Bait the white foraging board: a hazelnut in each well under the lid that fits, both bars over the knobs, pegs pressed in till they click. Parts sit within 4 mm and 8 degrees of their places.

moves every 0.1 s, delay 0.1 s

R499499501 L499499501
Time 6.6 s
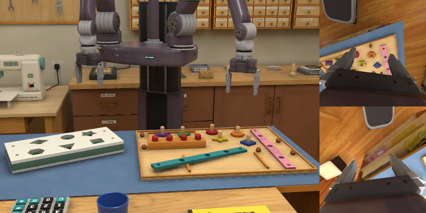C516 R420586647500600499592500462094e424464671 L575587606501600499592499462094e552470636

B502500496
B506501486
R499500501 B512501472
B518502458
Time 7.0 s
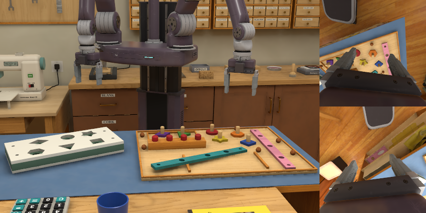C516 R418586648499600499591500459094e423464671 L571587602500600499591499459094e550470633

B524502446
B528502438
B530502432
B531502428
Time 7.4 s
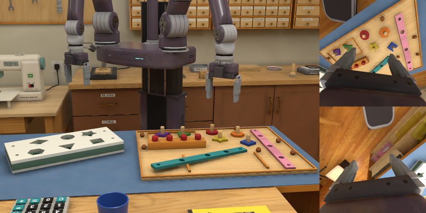C516 R404586649499600500583500444094e415464671 L548587578500600499583499444094e534470614

B532502427
B531502430
B528502436
B524502444
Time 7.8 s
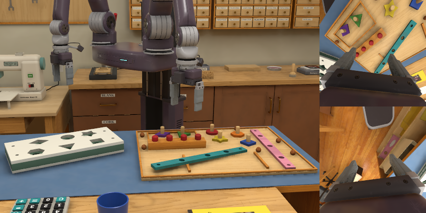C516 R388586654500600500569500427094e403464674 L513587554500600500569499428094e508470593

B520502455
B514501468
B508501482
hold
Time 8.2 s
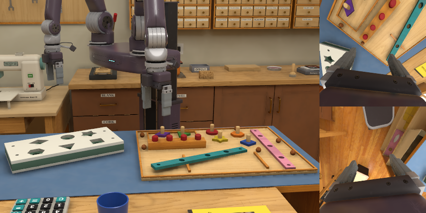C516 R379586659500600500559500420094e396463677 L491587544500600500560499420094e488470582

hold
hold
hold
hold
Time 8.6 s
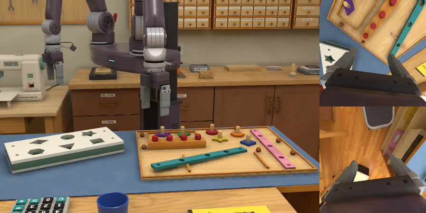C516 R380586659499600500559500419094e395463677 L491587544500600499559499419094e487470581

hold
hold
hold
L511500509500492500460
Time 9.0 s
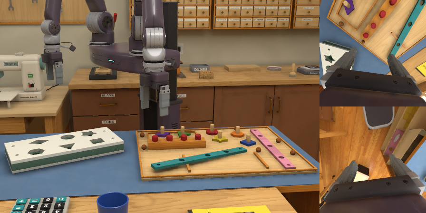C516 R379586659499600500559500419094e395464677 L490587544500600499559499419094e487470581

L520501516500485500460
L524502519500482500460
L525501519500482500470
L525502519500482500500
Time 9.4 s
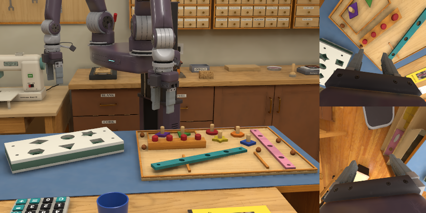C516 R379586659499600500559500419094e395464677 L499588550500600500575500434039e491470583

L524502519500481499500
L524502519500481499500
L525502519500482500500
L525503519500482500500
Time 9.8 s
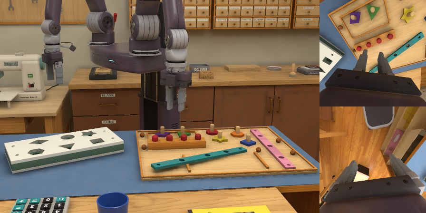C516 R379586659499600500559500419094e395464677 L510589557500600499591500458032e498469586

L524503519500482499500
L524503519501482499500
L524503518501481499500
L524503518500481500500
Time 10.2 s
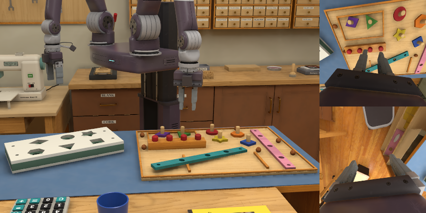C516 R379586659499600500559500419094e395464677 L521591565500600499599500485032e506470590

L524503518500482500500
L524504519500482499500
L524504519500482499500
L524504518500481499500
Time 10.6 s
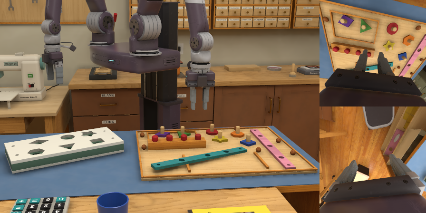C516 R379586659499600500559500419094e395464677 L531593573500600499599500513032e513471594

L525505518501481499500
L524505518501482500500
L524505518500482500500
L524506518500481499500
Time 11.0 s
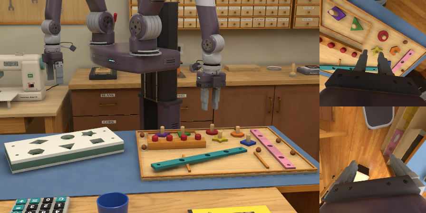C516 R379586659499600500559500419094e395464677 L542595580499600499592501540032e521473598

L523506518500482499500
L523506518500482499500
L523508518501482500500
L524509517501482500500
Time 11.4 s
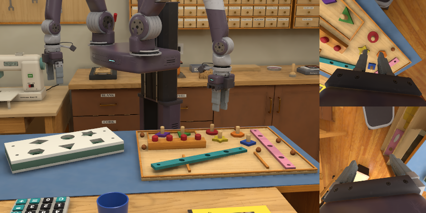C516 R379586659499600500559500419094e395464677 L553598588500600499577501564032e529477603

L524509516500481499500
L523510516500481499500
L521512517500482499500
L520515516500482499500
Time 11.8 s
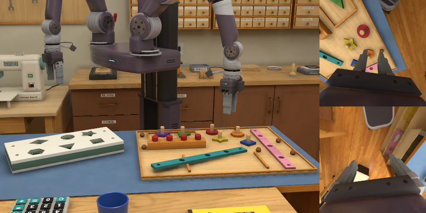C516 R379586659499600500559500419094e395464677 L563603595500600499556501583032e536482607

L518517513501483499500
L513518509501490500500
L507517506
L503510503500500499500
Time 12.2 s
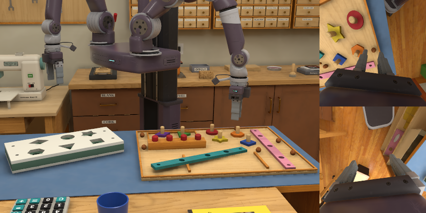C516 R380586659499600500559500419094e395464677 L570611600499600500539501592032e543490611

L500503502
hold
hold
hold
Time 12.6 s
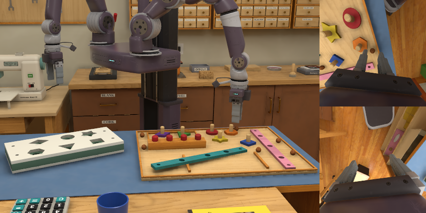C516 R379586659499600500559500419094e395464677 L571613601500600500539500592032e544492611

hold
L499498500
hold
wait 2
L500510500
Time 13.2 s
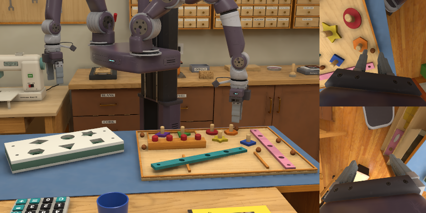C516 R379586659499600500559500419094e395464677 L571613601500600500539500592032e544492611

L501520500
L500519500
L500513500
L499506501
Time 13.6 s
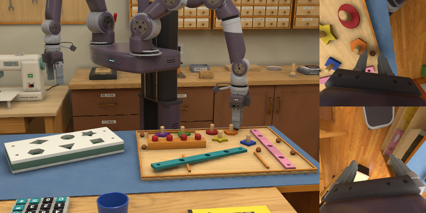C516 R380586659499600500559500419094e395464677 L571619600500600500539500592032e546498610

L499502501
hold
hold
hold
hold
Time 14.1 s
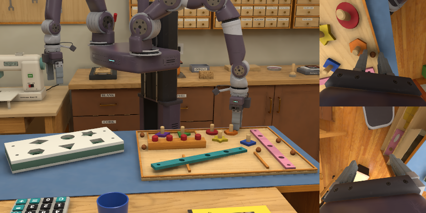C516 R379586659499600500559500419094e395464677 L571620600500600499539501592032e547499610

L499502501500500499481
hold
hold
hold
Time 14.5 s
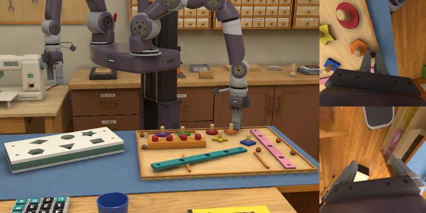C516 R379586659499600500559500419094e395464677 L571620600501600499539501592016e547498610

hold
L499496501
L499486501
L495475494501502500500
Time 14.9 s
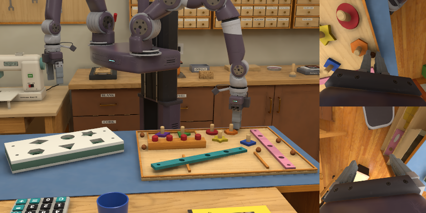C516 R379586659499600500559500419094e395464677 L571620600501600499539501592016e546498610

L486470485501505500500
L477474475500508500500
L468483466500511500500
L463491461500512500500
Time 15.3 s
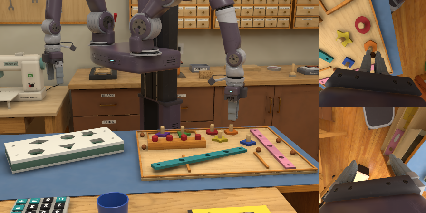C516 R379586659499600500559500419094e395464677 L564608592501600500547500588016e540488606

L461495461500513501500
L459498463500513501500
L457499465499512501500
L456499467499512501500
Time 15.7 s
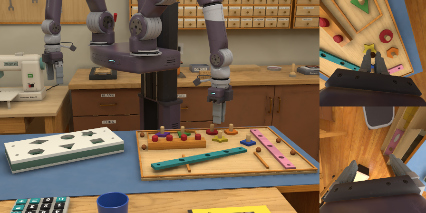C516 R379586659499600500559500419094e395464677 L549607577501600500561499579016e529485594

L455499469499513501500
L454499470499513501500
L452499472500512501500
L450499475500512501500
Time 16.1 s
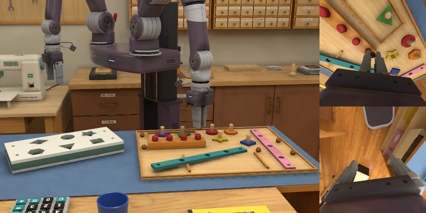C516 R379586659499600500559500419094e395464677 L530607563501600500575499566016e516484583

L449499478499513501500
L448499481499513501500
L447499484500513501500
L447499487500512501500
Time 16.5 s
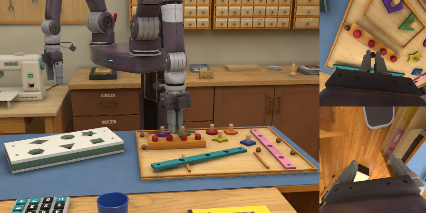C516 R379586659499600500559500419094e395464677 L505607552501600500587499549016e500484575

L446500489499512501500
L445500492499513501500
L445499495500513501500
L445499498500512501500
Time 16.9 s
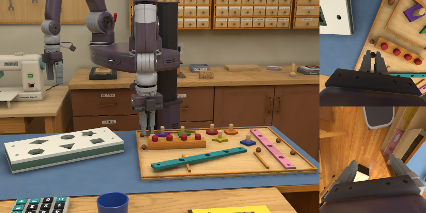C516 R379586659499600500559500419094e395464677 L482607547501600499595499532016e483484572

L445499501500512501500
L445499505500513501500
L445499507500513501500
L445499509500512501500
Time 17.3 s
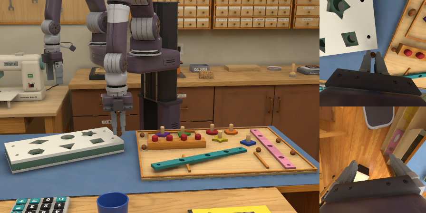C516 R379586659499600500559500419094e395464677 L458607547502600500599498514016e466485573

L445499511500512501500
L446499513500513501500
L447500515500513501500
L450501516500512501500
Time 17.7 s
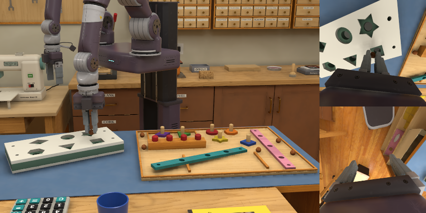C516 R379586659499600500559500419094e395464677 L434607552502600499600498495016e450486578

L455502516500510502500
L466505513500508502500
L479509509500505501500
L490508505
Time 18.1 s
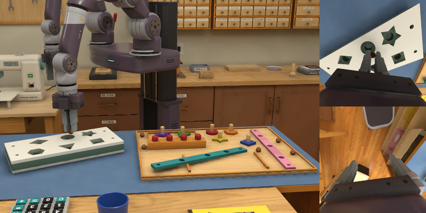C516 R379586659499600500559500419094e395463677 L417609558501600499598499481016e438489583

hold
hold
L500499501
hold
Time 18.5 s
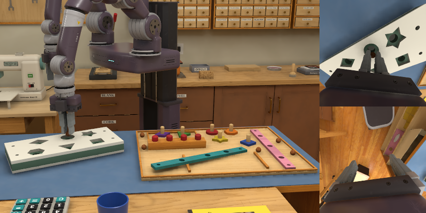C516 R379586659499600500559500419094e395463677 L415610558501600499598499481016e436491583

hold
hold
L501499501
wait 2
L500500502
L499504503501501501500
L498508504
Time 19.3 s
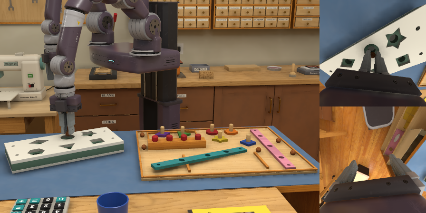C516 R379586659499600500559500419094e395463677 L415611559500600499598500480016e436491583

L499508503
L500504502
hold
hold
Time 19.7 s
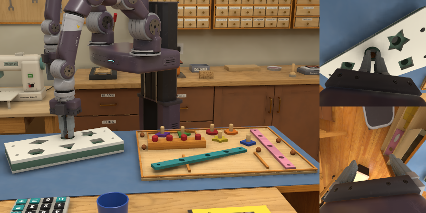C516 R379586659499600500559500419094e395463677 L414614559500600500598500480016e435494583

hold
L500500501
L500500501500500500517
hold
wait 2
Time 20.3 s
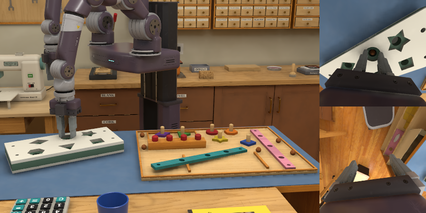C516 R379586659499600500559500419094e395463677 L414614560500600500598500480032e435494583

L504495500
L510489499
L521487497500501500500
L534490493500502500500
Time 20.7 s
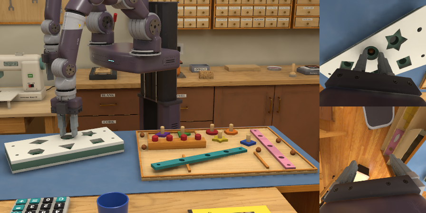C516 R379586659500600500559500419094e395463677 L415613559500600500598500480033e437492583

L545494491500502500500
L551496491500503500500
L552498491500503500500
L553499492500503499500
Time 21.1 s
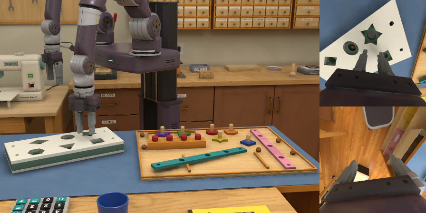C516 R379586659500600500559500419094e395463677 L431609556499600500597501477033e449487578

L553499492499503499500
L553499492499503499500
L553499493500502499500
L553500494500502499500
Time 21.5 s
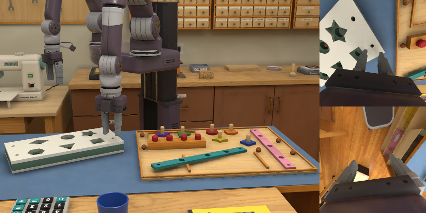C516 R379586659500600500559500419094e395464677 L457609551499600500596501472033e464486574

L554500495500503499500
L554499495500503499500
L553499495500503499500
L553499496499503499500
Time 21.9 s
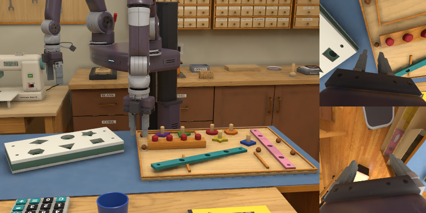C516 R379586659500600500559500419094e395464677 L480609548499600500595501468033e481486571

L554499497499503499500
L554499497500503499500
L554499497500503499500
L554499498
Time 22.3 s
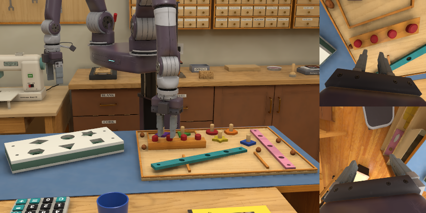C516 R379586659500600500559500419094e395464677 L504609546499600500593501464033e498487572

L554499499500502498500
L554499499500503498500
L554500499500503499500
L554499500499503499500
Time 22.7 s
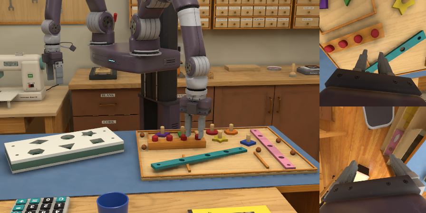C516 R379586659499600500559500419094e395464677 L527609545499600500592500460033e512490575

L554499501499503499500
L554499501500503499500
L554500501500503499500
L554501502500503499500
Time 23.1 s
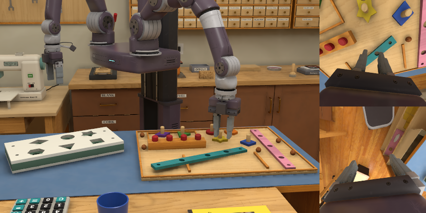C516 R379586659499600500559500419094e395464677 L548609545499600499590500457033e525496578

L551503502
L547505502499502498500
L537509502499502498500
L522513502
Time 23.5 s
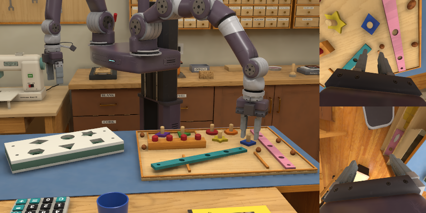C516 R379586659499600500559500419094e395464677 L570610546499600500589501454033e536506582

L510512501500501499500
hold
hold
hold
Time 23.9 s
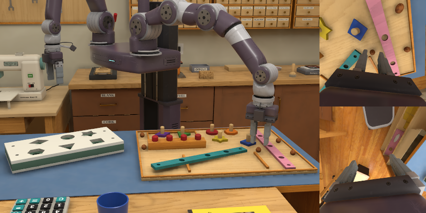C516 R379586659499600500559500419094e395464677 L579615546500600500587500452033e539514582

hold
L499503500
L498507499
L498509499
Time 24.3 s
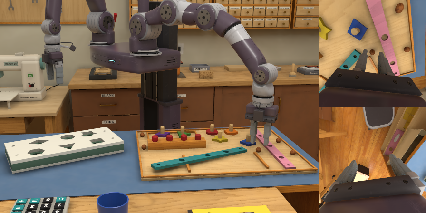C516 R379586659499600500559500419094e395464677 L579616546501600500588499452033e539514582

L499510500499500499500
L499509500
L499507501
hold
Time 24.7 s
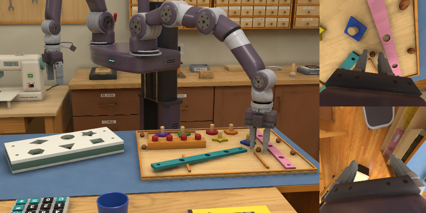C516 R379586659499600500559500419094e395464677 L578620546501600499588498452033e539517582

hold
hold
hold
L499499501500500500481
hold
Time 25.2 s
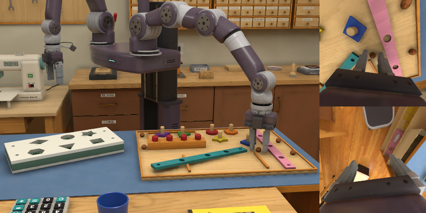C516 R379586659499600500559500419094e395464677 L578621546501600499588498452033e539518582

hold
hold
L500494500
L500484500
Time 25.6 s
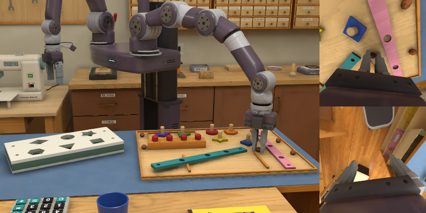C516 R379586659499600500559500419094e395464677 L578621546501600499588498452017e539518582

L493475501
L482469501
L468472500
L455480499
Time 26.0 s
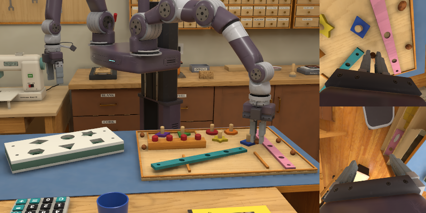C516 R379586659499600500559500419094e395464677 L575612546502600498588498452017e536508582

L448490498501501501500
L445495498
L444498498
L444499499500501501500
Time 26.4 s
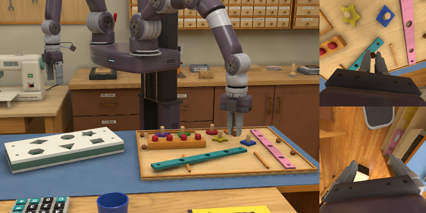C516 R379586659499600500559500419094e395464677 L554607544502600499587498451017e525495579

L445499499
L445499499
L444499499501501501500
L444500499
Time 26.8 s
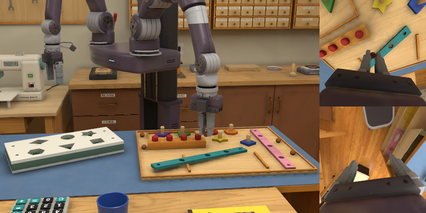C516 R379586659499600500559500419094e395464677 L530606543502600499587498450017e512489576

L445500498
Re500500501 L445499499500501502500e468494490
L445499499
L445500499500501501500
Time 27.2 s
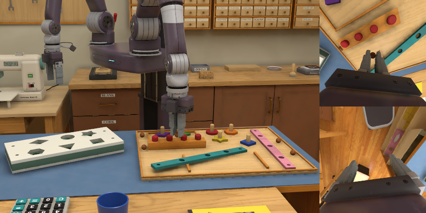C516 R379586659499600500559500419094e395464677 L506606542501600499586499449017e498486572

L445500499
L445499499
L445499499500501501500
L445499499
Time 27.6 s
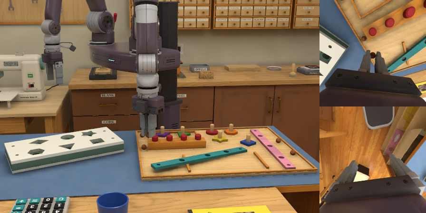C516 R379586659499600500559500419094e395464677 L483607541501600499586499449017e482486570

L445500499
L445500499500501502500
L445499498
L445499498
